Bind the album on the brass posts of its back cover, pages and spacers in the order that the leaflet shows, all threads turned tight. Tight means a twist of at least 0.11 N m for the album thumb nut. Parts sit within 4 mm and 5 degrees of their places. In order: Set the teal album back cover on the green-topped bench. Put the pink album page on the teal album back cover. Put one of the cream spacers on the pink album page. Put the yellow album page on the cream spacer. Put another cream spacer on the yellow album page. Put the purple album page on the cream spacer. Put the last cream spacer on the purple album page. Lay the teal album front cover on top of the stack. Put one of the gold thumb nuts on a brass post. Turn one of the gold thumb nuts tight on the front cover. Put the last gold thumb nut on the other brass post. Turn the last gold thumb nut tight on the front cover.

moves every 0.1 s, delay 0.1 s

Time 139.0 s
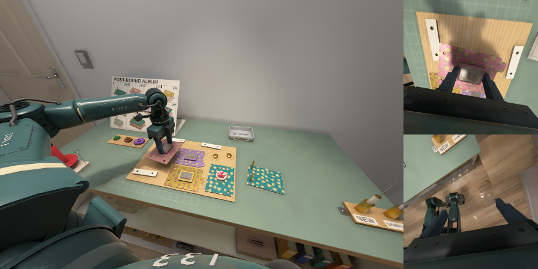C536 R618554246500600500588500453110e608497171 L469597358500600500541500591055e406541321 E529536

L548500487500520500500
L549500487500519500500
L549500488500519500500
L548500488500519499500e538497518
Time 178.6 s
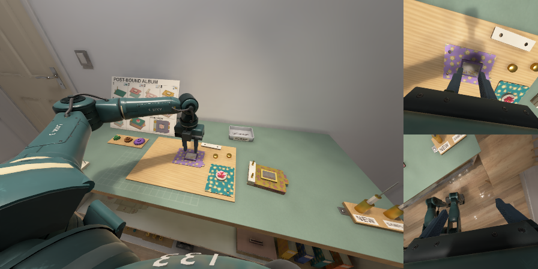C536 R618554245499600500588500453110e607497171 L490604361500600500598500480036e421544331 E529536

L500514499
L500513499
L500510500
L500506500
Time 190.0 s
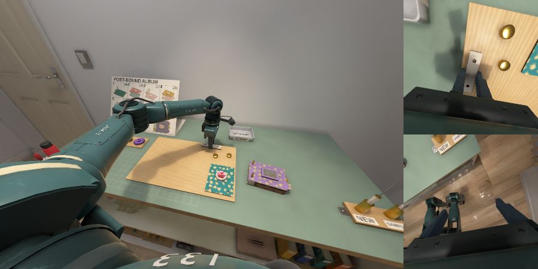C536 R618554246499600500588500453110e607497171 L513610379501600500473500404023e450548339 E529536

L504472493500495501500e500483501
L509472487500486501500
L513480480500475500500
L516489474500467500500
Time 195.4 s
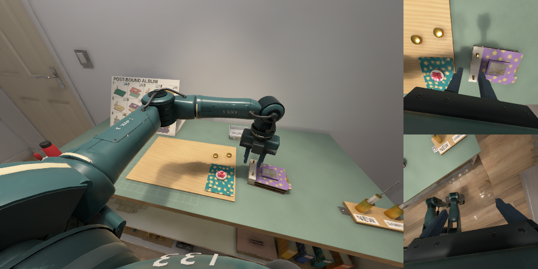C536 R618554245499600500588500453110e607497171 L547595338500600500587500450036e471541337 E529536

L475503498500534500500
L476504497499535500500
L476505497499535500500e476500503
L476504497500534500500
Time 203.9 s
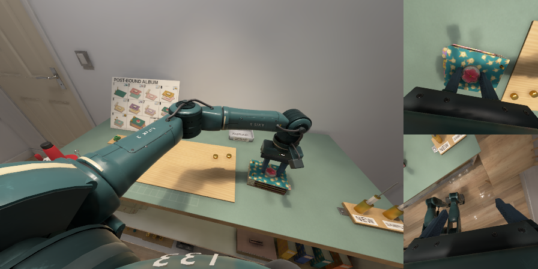C536 R613556243500600500588500452106e603498168 L562604331500600500406499533042e488546328 E529536

R500500500500500500461
hold
hold
hold
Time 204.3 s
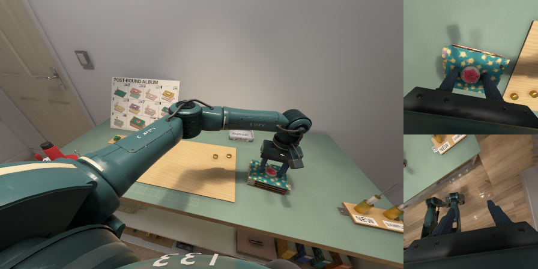C536 R613556243500600500588500452070e603498168 L562604331500600500406500533054e488546328 E529536

hold
L500496500
L500489500
L495481504500498500500
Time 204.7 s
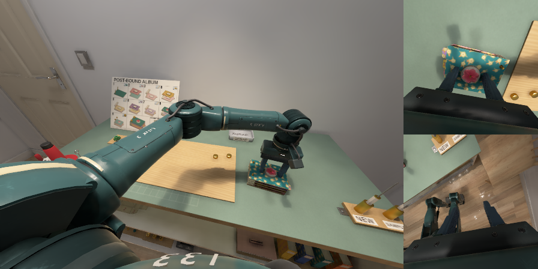C536 R613556243500600500588500452058e603498168 L562603331500600500406500533054e488545328 E529536

L487477509500495500500
L475483516500487500500
L462496522500477500500
L454506528500470500500
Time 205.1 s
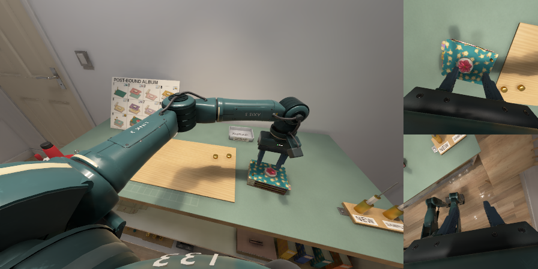C536 R613556243499600500588500452058e603498168 L557596334500600500403500524054e482542331 E529536

L452508529500468500500
L453508529500468500500
L453508529500468500500
L454508528499469501500
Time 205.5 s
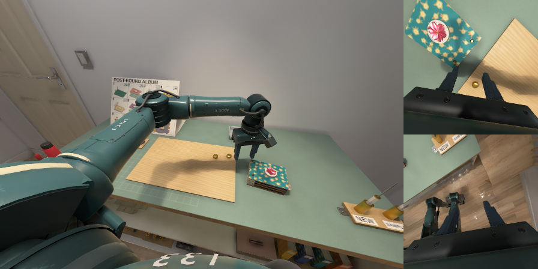C536 R613556243499600500588500452058e603498168 L535599348500600501403501474054e458544337 E529536

L456508526500471501500
L463507523500475500500
L471505518500480500500
L481503512500487500500
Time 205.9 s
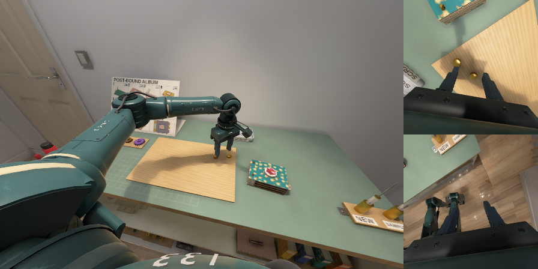C536 R613556243500600500588500452058e603498168 L518602358500600500421500439054e445545337 E529536

L491501505500494501500
L498500501
L500500500
hold
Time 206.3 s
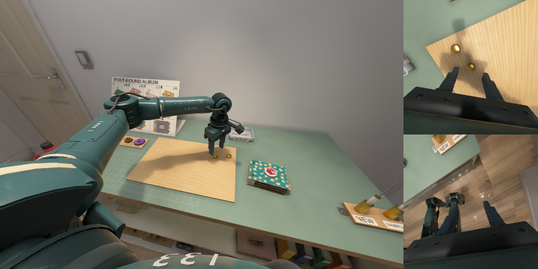C536 R613556243500600500588500452058e603498168 L514603360500600500427500432054e443545337 E529536

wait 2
R501501500501500501500
R501503501503499502500
R502506501505498503500
R503509502507498503500e503515490
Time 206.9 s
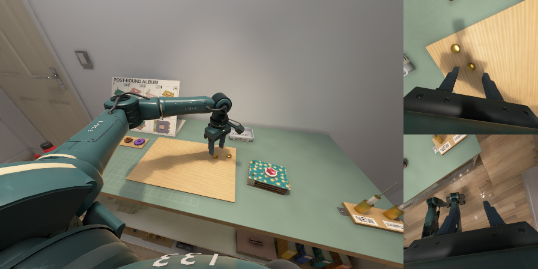C536 R614556243498600502588502453058e604499167 L514603360500600500427500432054e443545337 E529536

R503511504509497504500e503518488
R502513506511495505500e505522488
R500515509513494506500e508526488 Le499496500
R498518513514493507500e510530489
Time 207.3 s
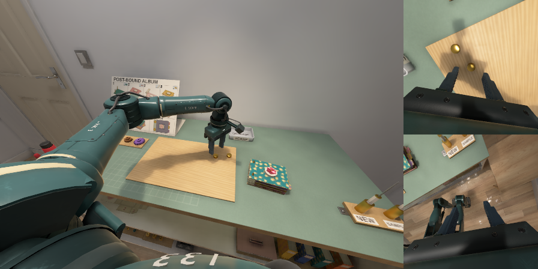C536 R619560247490598516590516460058e611508163 L518601362500600500427500432054e447544339 E529536

R496518517515491507500e511532492
R493519522517489506500e512536495
R488518527518488505500e513537498
R483516531519487505500e514537503
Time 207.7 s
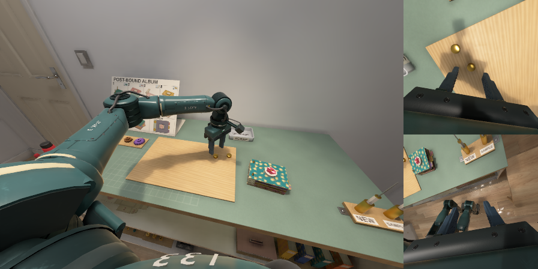C536 R617568255478590536592532477058e616523161 L518601362500600500427500432054e447544339 E529536

R478514535519485504500e515535508
R474511537519484503500e516533515
R469509539518483502500e517529520
R466505539518482500500e518525525
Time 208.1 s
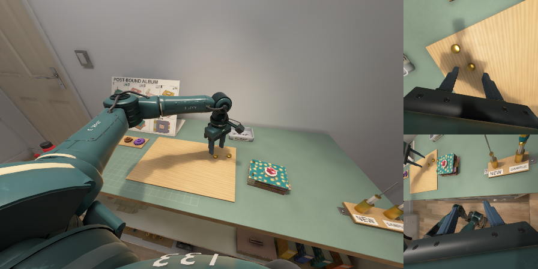C536 R607574270463576553592539507058e623537168 L518602362500600500427500432054e447544339 E529536

R462503537517482498500e516522528
R460501534517482497500
R460499531516482496500
R461499527514483496500
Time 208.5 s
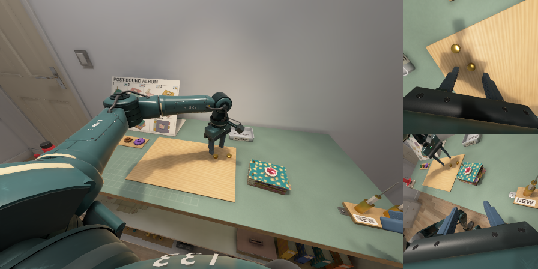C536 R591575285450564559586531540058e629547181 L518601362500600500427500432054e447544339 E529536

R462498522513484495500e509507532
R465499518512485494500
R470499514511487493500e506488525
R473501510508489494500e506476522
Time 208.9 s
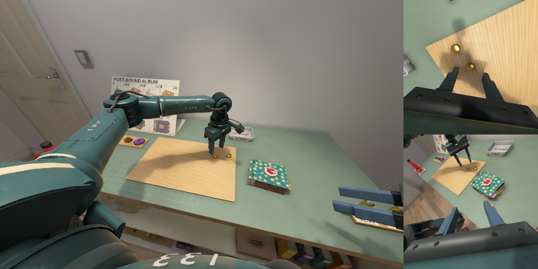C536 R576574294441557557576515563058e632549193 L518601362500600500427500432054e447543338 E529536

R479500508507491495500e504470518 Le500500501
R483501505506492496500e501481515
R488501504504494496500e501489512
R491501502503496497500e501496507
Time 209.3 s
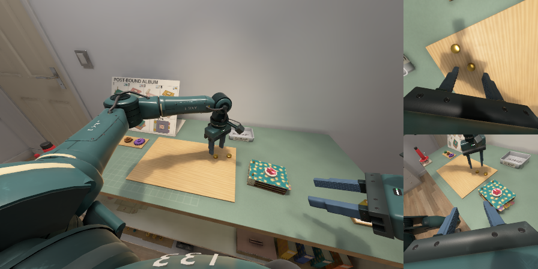C536 R567575297438556555568503574058e633540200 L518602362500600500427500432054e447544339 E529536

Re500498504
R498501500
R500500500500500500500
hold
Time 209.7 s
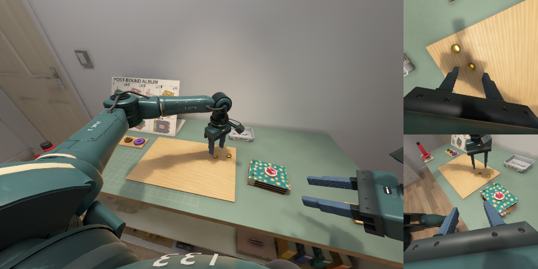C536 R565575297437556555566500575058e633539201 L518601362500600500427500432054e447544339 E529536

hold
R501503507
R502507514
R503512523
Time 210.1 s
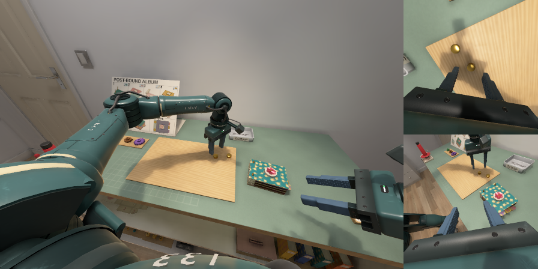C536 R566576300437556554566500575058e633540204 L518602362500600500427500432054e447544339 E529536

R505516530
R506520537
R507522541e497508537
R507522542e495509536
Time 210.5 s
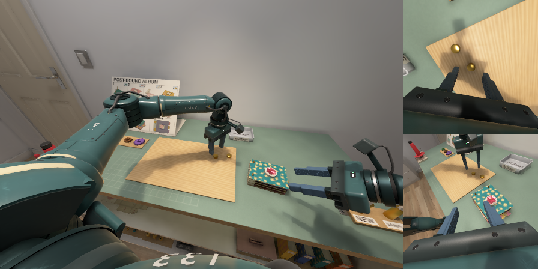C536 R568585315437556554566500576058e633543218 L518602362500600500427500432054e447544339 E529536

R506520539e493512534
R505516531e493513527
R504512523e494509520
R503507513e497503510
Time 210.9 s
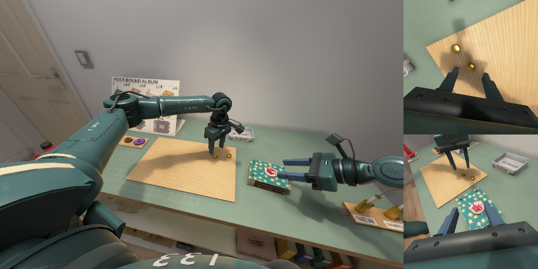C536 R570592328438556554566500575058e630548229 L518602362500600500427500432054e447544338 E529536

R501503506
hold
hold
hold
R499502501 L500504500500500500484
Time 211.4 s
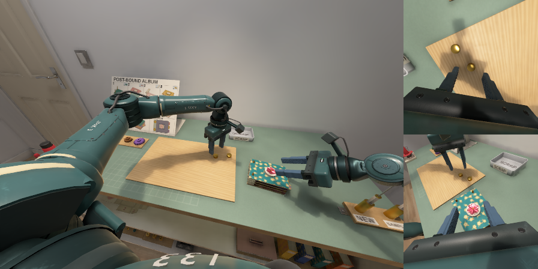C536 R571592330438556555566500575058e629548231 L518601362500600500427500432054e447544339 E529536

R498505502 L499508500
R497510503 L499513500
R496513504500501500500 L499515499
R495515506500502501500 L500515499
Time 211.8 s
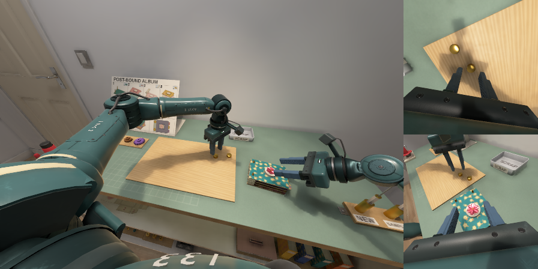C536 R570595331438556555566500575058e629549232 L518605362500600500427500432038e447546338 E529536

R494515507500502501500 L500514500
R494513506 L500513500
R495510505500501500500 L500511500
R496506504 L500506500
